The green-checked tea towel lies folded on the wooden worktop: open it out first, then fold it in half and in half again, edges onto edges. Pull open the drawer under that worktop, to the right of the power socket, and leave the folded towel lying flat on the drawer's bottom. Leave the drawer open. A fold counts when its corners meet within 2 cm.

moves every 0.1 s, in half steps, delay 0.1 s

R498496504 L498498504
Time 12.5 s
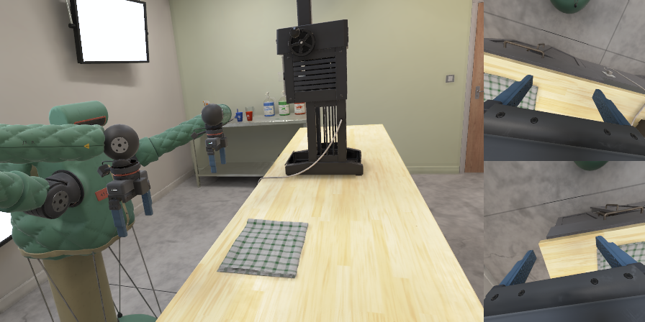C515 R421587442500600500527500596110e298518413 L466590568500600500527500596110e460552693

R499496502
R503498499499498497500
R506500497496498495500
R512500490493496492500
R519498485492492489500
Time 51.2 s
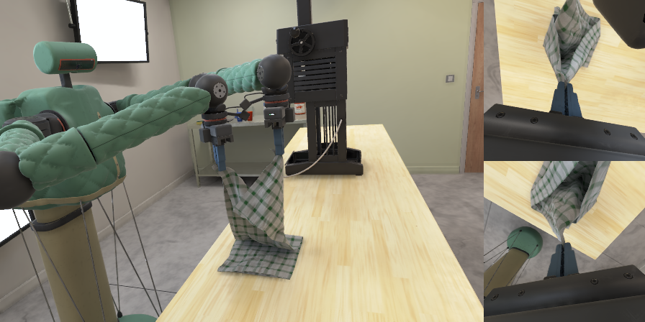C515 R477562468500600500546500411003e371535407 L519554466500600500531500595003e456506579

R498468504e511476506 L495468504e480488456
R498474504e509476505 L497474505e482490457
R498484504 L497484505
L497494505
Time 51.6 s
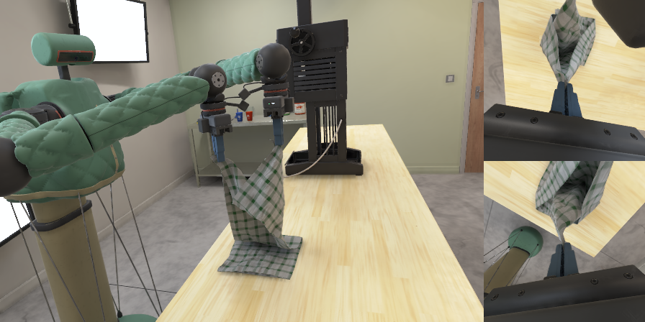C515 R477556468500600500546500411003e370529407 L519548466500600500531500595003e457500579

R498496504
hold
hold
hold
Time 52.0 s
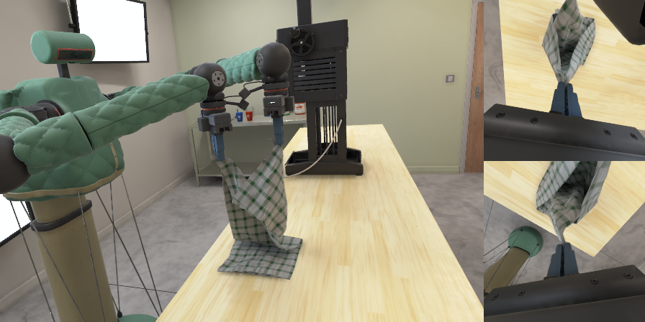C515 R477556468500600500546500411003e370528407 L519548466500600500531500595003e457499579

R487462495493488492500 L504468488502520483500
R475430487487476482500 L510442472507540465500
R466408480484470475500 L511426458508548455500
R466412480483468477500 L511426458505548455500
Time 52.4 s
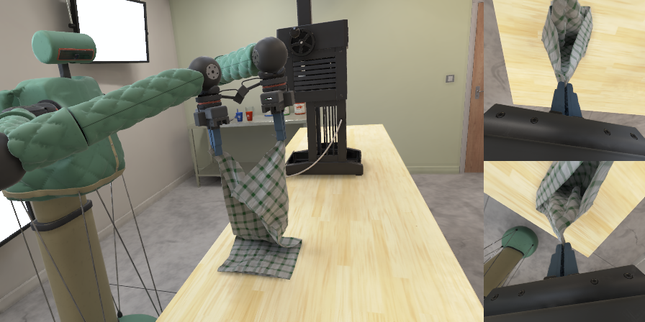C515 R476549466506600496553493415003e367525405 L521543462511599501543494590003e454495576

R471412482483468477500 L516428461505548455500e462478448
R476414485483468477500 L519428460507550456500e461476450
R478414486483468477500 L520428458507548456500
R475414482483468477500 L518426457505550455500
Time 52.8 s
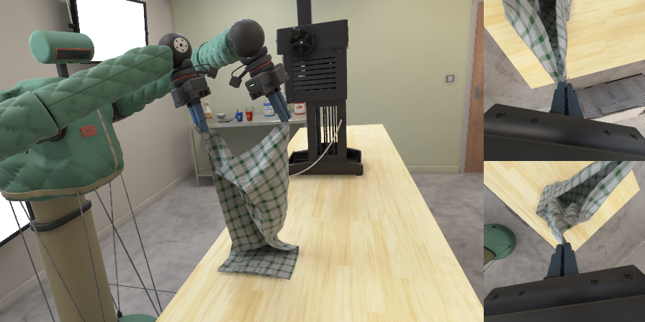C515 R469532462525596488567473431003e358519401 L524529453541591497566472570003e449485573

R471414482483468477500 L514426456505550455500
R469416481482470479500 L513426455505548455500
R468420479479472480500 L508432450505546455500e477496470
R468426474476474481500 L508432450505548455500
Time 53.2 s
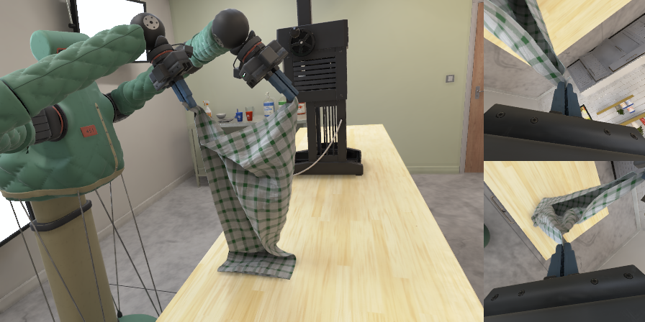C515 R464515457543589484575455452003e348515397 L528514443564575482573447542002e447478573

R467438472475476482500 L506436449505546455500
R467438472475476482500 L509438448504546454500
R467440472474478484500e437494487 L505442448504546454500
R467440469473478483500 L505440448504548454500e491520475
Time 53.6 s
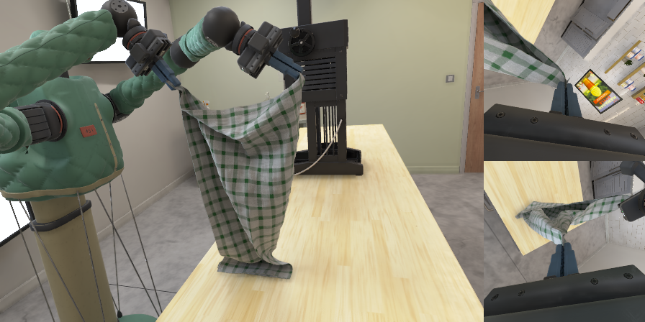C515 R457502451558579479574438475003e336513395 L530501431575553462562423516002e445473574

R464440470471478482500 L501440446505548453500
R464440470473478483500 L497438449502546454500
R463438471473478483500 L495442450504546454500
R469442473474480484500 L496446455504544457500
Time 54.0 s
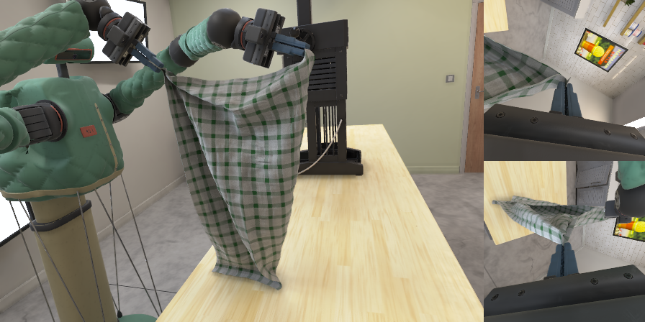C515 R450490444571566474568427500003e322511393 L531490419572530438536407496002e445472574

R481464485483486489500 L496466473501528471500
R492484498
L496496507499502497500
L496498512
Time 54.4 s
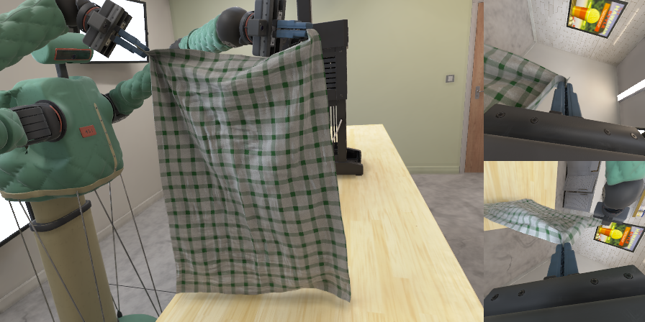C515 R446483439578557474561423516003e314512392 L531483411563518424514402489002e445475572

hold
hold
L492498507
hold
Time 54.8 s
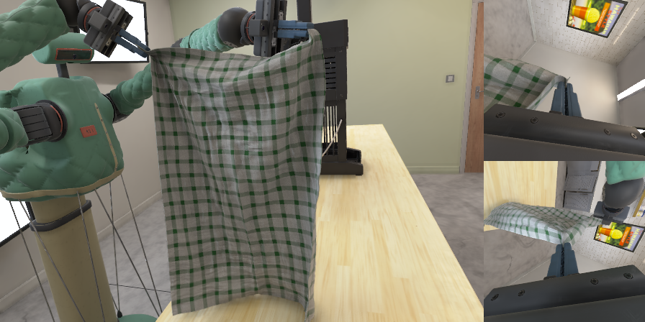C515 R446483439578557474562423516003e313512392 L532483412563518424514402489002e445475572

R497498505
R497498505
hold
L494498508
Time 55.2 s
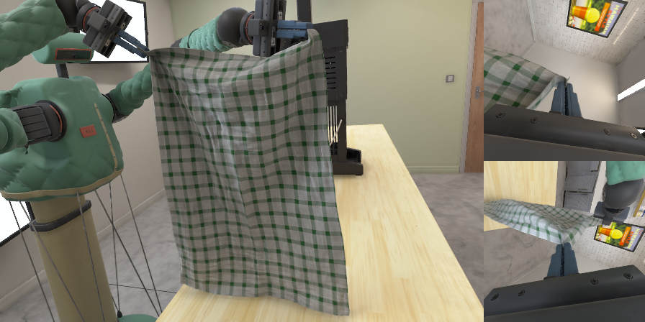C515 R446483439578557474562423515003e313512392 L531483412563518424514402489002e445475572

hold
hold
L494498508
hold
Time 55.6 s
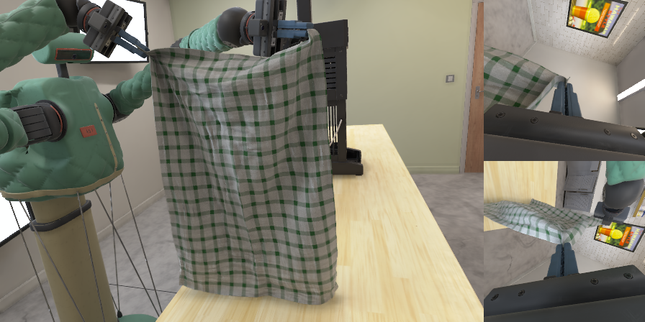C515 R446483439578557474562423515003e313512392 L531483412563518424514402489002e445475572

hold
hold
hold
hold
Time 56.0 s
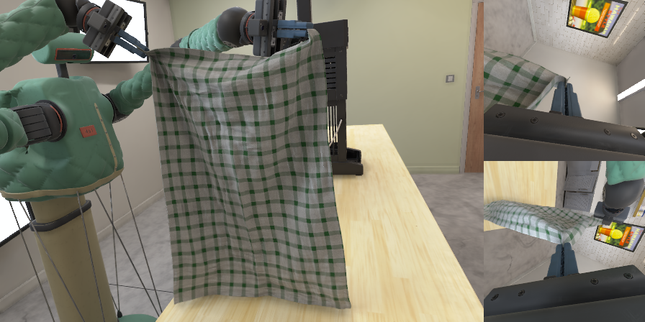C515 R446483439578557474562423515003e313512392 L531483412563518424514402489002e445475572

hold
hold
hold
hold
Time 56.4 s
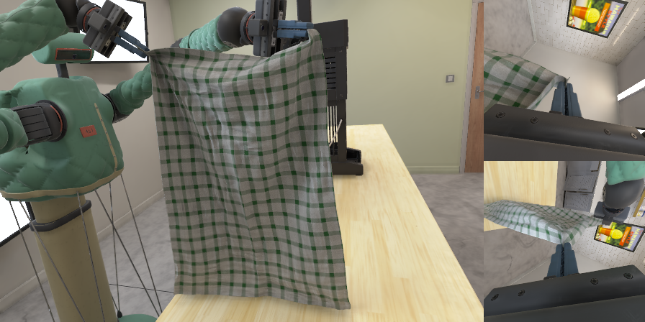C515 R446483439578557474562423515003e313512392 L531483412563518424514402489002e445475572

hold
hold
hold
hold
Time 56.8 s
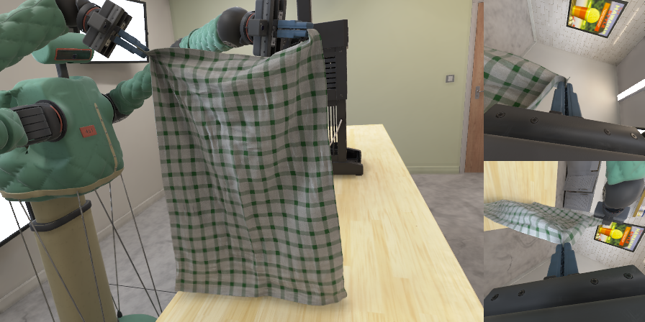C515 R446483439578557474562423515003e313512392 L531483412563518424514402489002e445475572

hold
hold
hold
hold
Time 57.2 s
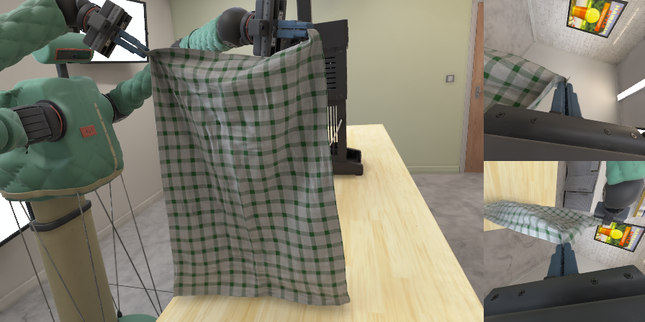C515 R446483439578557474562423515003e313512392 L531483412563518424514402489002e445475572

hold
hold
hold
hold
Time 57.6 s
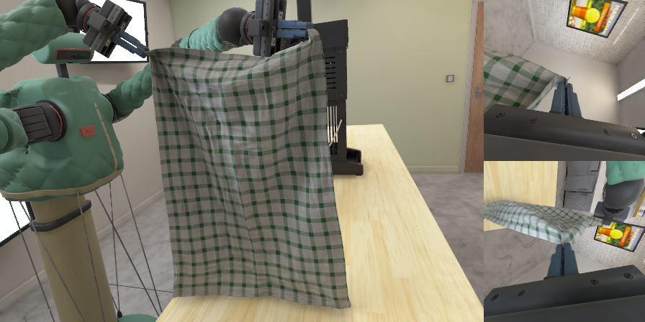C515 R446483439578557474562423515003e313512392 L531483412563518424514402489002e445475572

hold
hold
hold
hold
